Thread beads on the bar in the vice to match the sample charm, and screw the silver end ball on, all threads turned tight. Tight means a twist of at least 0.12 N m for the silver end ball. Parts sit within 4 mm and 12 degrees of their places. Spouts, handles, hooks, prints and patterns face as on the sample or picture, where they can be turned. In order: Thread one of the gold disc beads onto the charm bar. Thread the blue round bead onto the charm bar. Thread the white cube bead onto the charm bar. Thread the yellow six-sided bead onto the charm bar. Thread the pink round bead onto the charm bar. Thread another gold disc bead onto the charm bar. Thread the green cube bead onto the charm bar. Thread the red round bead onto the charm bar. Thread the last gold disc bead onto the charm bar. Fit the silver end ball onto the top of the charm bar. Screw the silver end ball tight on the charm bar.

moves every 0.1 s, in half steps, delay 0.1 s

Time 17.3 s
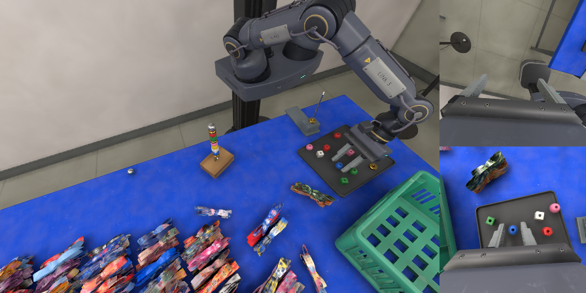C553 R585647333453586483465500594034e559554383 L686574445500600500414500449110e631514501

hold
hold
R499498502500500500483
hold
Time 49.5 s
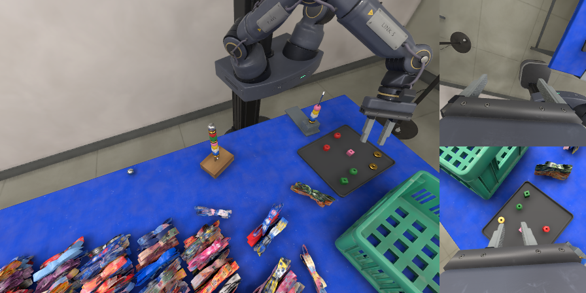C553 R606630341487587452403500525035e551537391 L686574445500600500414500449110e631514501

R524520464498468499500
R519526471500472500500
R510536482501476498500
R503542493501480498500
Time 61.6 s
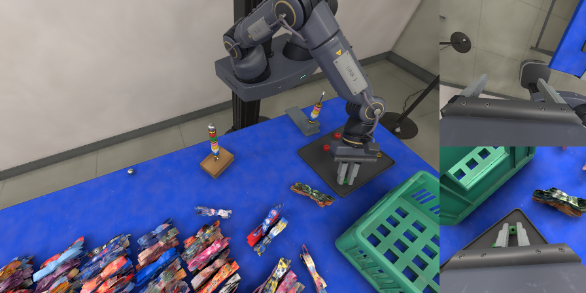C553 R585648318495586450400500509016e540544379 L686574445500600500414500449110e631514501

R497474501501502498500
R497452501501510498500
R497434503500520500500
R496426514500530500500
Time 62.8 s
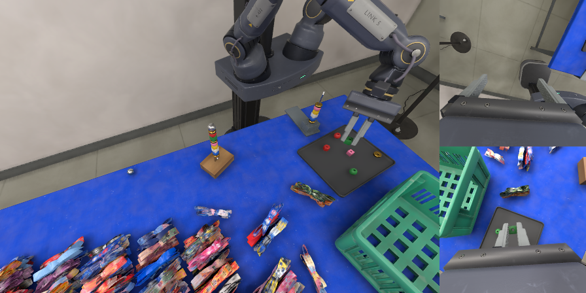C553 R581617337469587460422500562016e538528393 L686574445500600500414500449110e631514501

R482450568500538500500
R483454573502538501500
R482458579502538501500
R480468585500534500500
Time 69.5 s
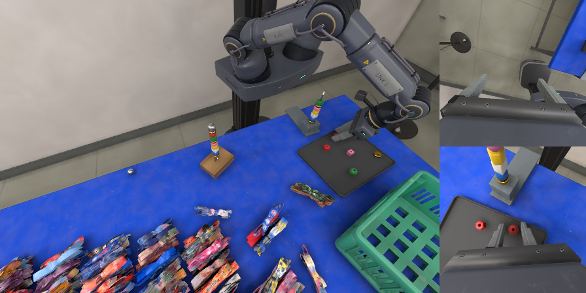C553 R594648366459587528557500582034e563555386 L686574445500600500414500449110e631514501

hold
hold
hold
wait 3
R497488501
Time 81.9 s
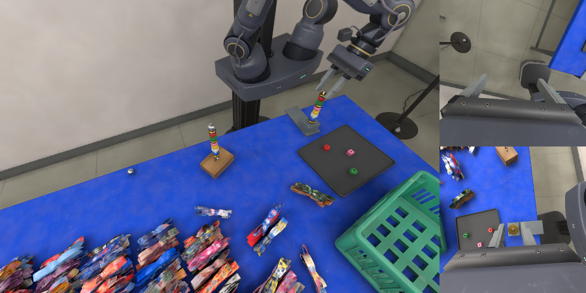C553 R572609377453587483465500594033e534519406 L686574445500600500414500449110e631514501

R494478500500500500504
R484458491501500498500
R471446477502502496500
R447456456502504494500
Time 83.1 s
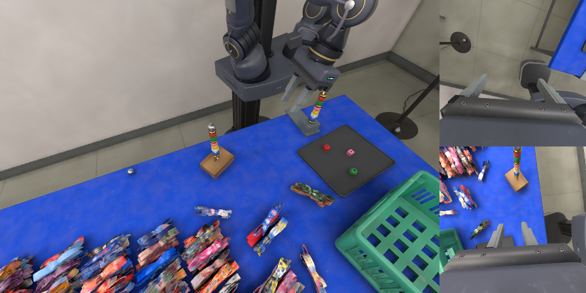C553 R536595350465593490471500596037e507515409 L686574445500600500414500449110e631514501

R403490453504504491500
R401490457502504490500
R403492462499504491500
R401492467501504492500
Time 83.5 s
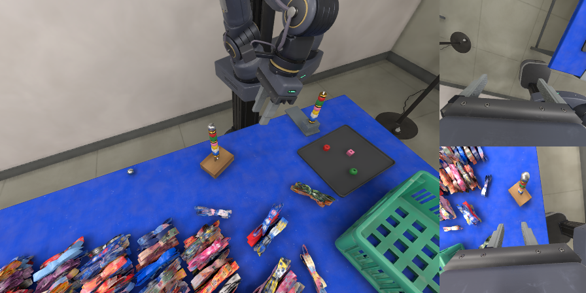C553 R515593339472596493474500597037e499515411 L686574445500600500414500449110e631514501

R398492470502504490500
R396492474502504490500
R394494479501504492500
R392494483501504492500
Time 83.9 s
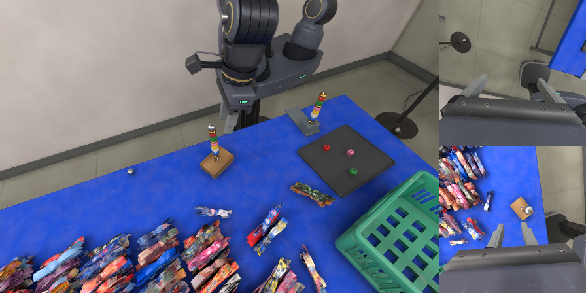C553 R493592333479598495477500597037e495516411 L686574445500600500414500449110e631514501

R394496488501504492500
R392496494501504492500
R394496499501502492500
R392498505501504492500
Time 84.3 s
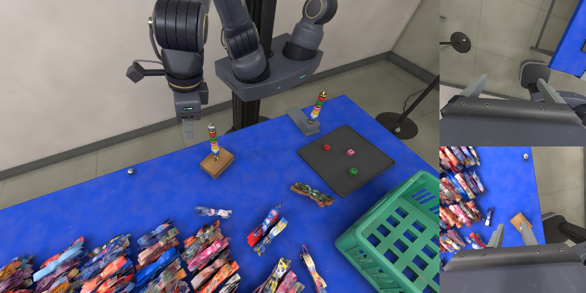C553 R470591330485599497480500598037e492518408 L686574445500600500414500449110e631514501

R395498508501504492500
R395500513500502494500
R392506514500502494500
R396516515501504492500
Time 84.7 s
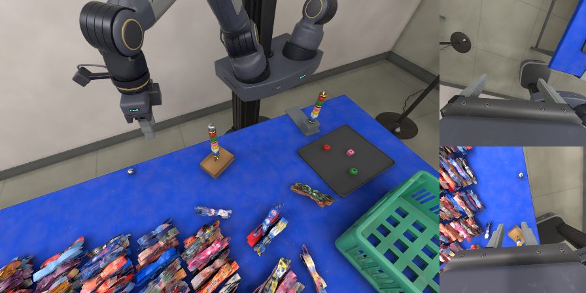C553 R447591332491600498482500598037e488522403 L686574445500600500414500449110e631514501

R397526513500504494500
R401542513500504494500
R410556512500502494500
R424568512500502496500
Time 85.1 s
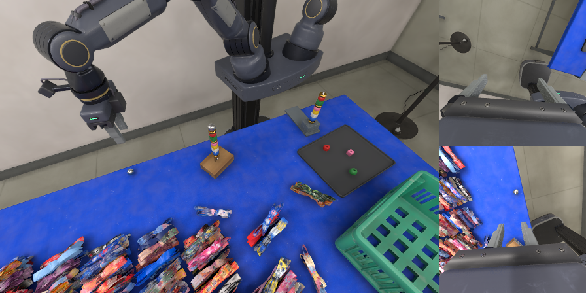C553 R425599334497600500485500599037e479531395 L686574445500600500414500449110e631514500

R433580511501502498500
R447590508501502498500
R459596505499502497500
R470600505
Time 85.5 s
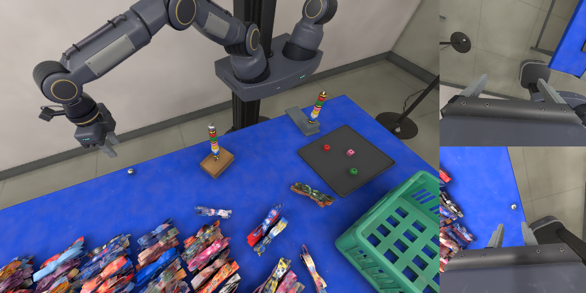C553 R412617336499600500486500599037e469543389 L686574445500600500414500449110e631514500

R481598503
R490580502500500500500
R495560502
R497540503
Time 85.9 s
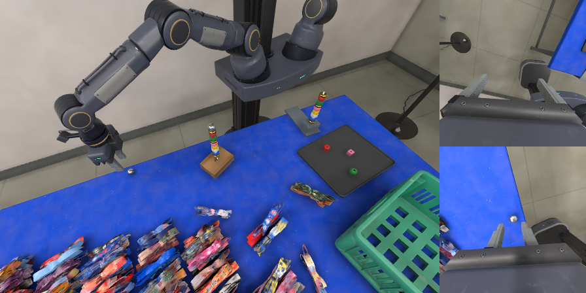C553 R408637336500600500486500599037e464553386 L686574445500600500414500449110e631514500

R499520502
hold
hold
hold
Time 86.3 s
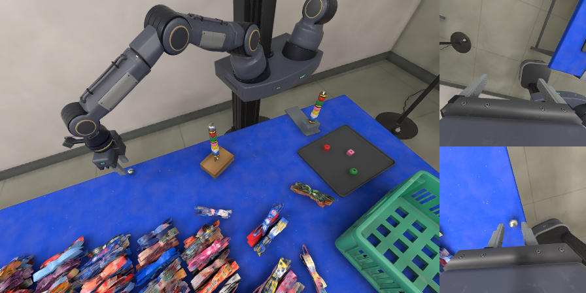C553 R407641336500600500486500599037e462556385 L686574445500600500414500449110e631514500

R501498503
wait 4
R503496503
hold
R502496505
hold
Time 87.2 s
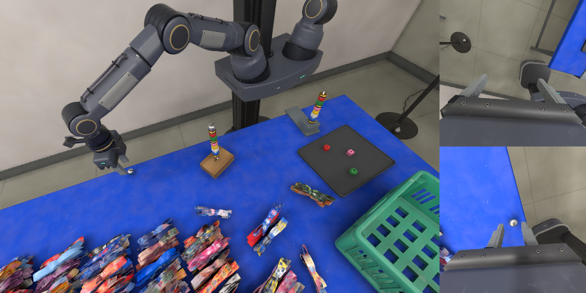C553 R408641336500600500486500599037e463555385 L686574445500600500414500449110e631514500

hold
hold
R501504503
R503512503
R507524505
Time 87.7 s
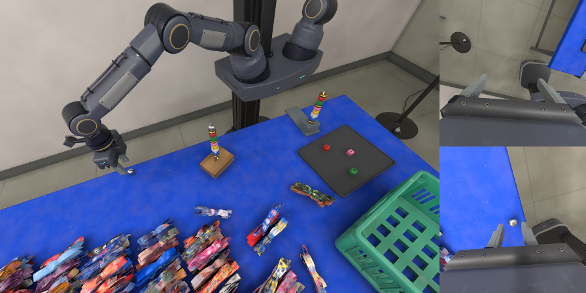C553 R408641336500600500486500599037e463555385 L686574445500600500414500449110e631514500

R507532505
R505532504
R501528503
R501516503
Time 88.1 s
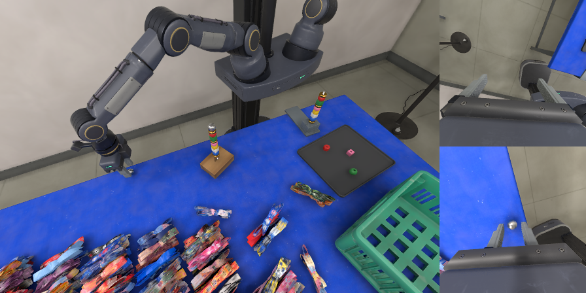C553 R409648337500600500486500599037e462557384 L686574445500600500414500449110e631514500

R499506502
R501502503
hold
hold
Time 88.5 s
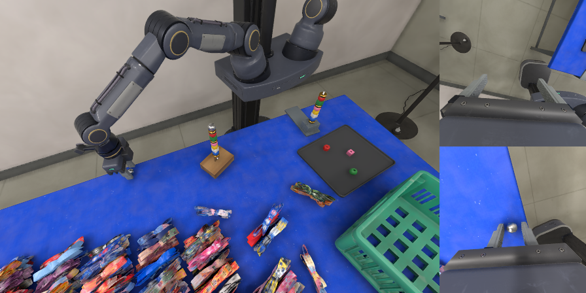C553 R409651337500600500486500599037e462558384 L686574445500600500414500449110e631514500

R499496502500500500479
hold
hold
hold
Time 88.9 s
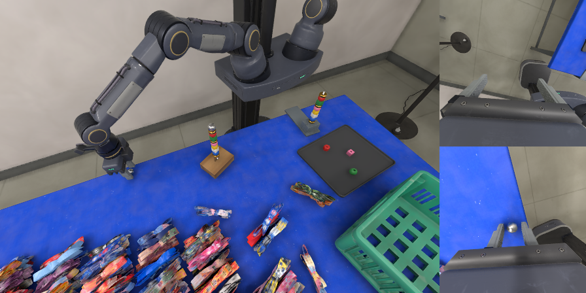C553 R409650337500600500486500599037e462559384 L686574445500600500414500449110e631514500

hold
R501498503
hold
hold
R501488503500498500494
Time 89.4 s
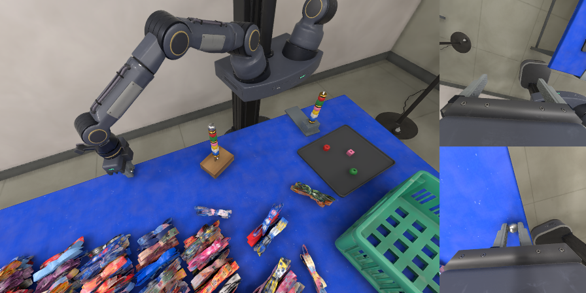C553 R409650337500600500486500599022e462559384 L686574445500600500414500449110e631514500

R501474503
R501446503498494499500e511476505
R501420503498490499500
R504400502500488500500
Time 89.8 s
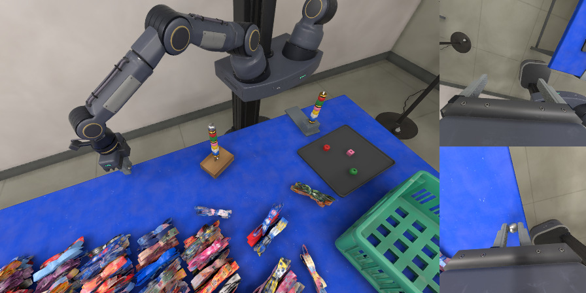C553 R409643337500600500483500599022e463556385 L686574445500600500414500449110e631514500

R511394500500486500500
R522394494500484500500
R534396490500482500500
R551404487500480500500
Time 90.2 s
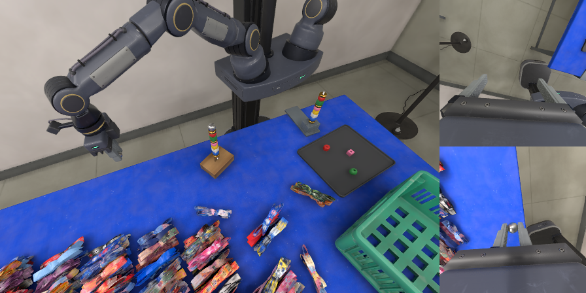C553 R412621336500600500472500596022e467546388 L686574445500600500414500449110e631514500

R566414482500478500500
R581430477500476500500
R591448475500476500500
R598468474501478498500
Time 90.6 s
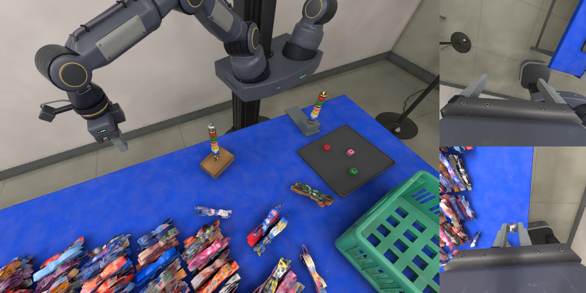C553 R428604331500600500456500590022e475536392 L686574445500600500414500449110e631514500

R603480471501478498500
R604488474500480500500
R606492475500480500500
R608496480500478500500
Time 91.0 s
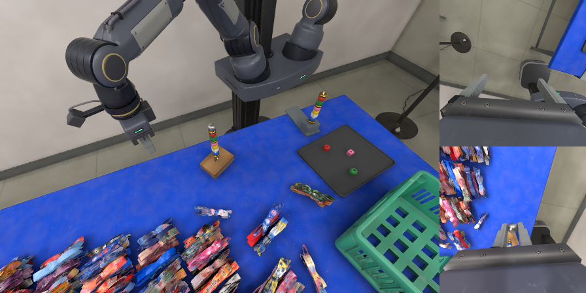C553 R450600324500600500443500582022e483530394 L686574445500600500414500449110e631514500

R610496485500476500500
R608496495500476500500
R610496502501476498500
R606496510501478498500
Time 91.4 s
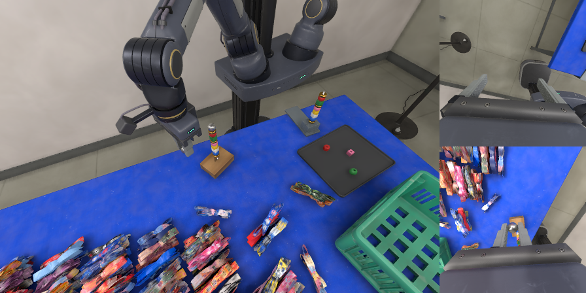C553 R474600322499600500429499570022e489526396 L686574445500600500414500449110e631514501

R609496515498476499500
R606494522498476499500
R606494531501474498500
R601496538501474498500
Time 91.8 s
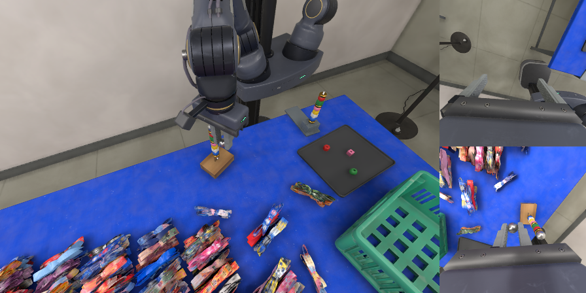C553 R497599325500600500418500557022e493522401 L686574445500600500414500449110e631514501

R601496544500474500500
R596496551500476500500
R594496556500476500500
R588496560501476498500
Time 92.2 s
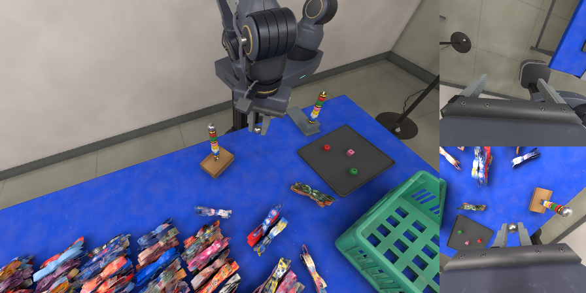C553 R519599335500600500408500540022e496518406 L686574445500600500414500449110e631514501

R587496567501476498500
R583494571500476500500
R581494575500476500500
R577496575501478498500
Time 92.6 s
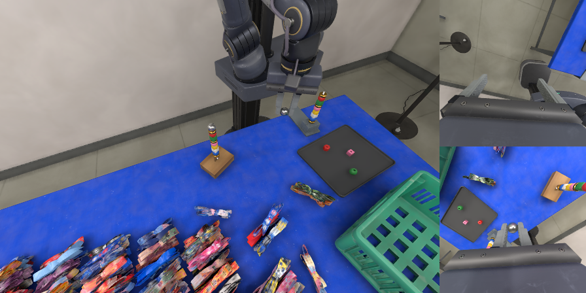C553 R538598349500600499402500522022e496516411 L686574445500600500414500449110e631514501

R574498578501478498500
R573498580502478501500
R572498578502480501500
R575500570500482500500
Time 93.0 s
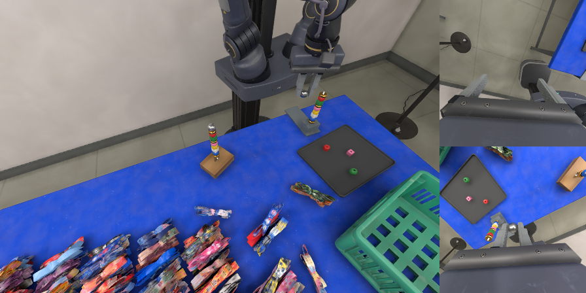C553 R554597366500600500400500506022e497514414 L686574445500600500414500449110e631514501

R573502559501486498500
R567506541
R556506526501498498500e539500484
R538504514
